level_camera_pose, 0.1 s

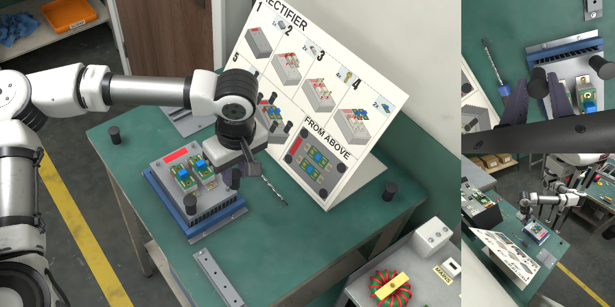R 9 778 529, 0 100 0, -84 0 -55, 25. Base. Camera 906, 0 80 60, 100 0 0
R502694382500600500416500445025 B500500500

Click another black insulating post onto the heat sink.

R499697385499600500417500444017
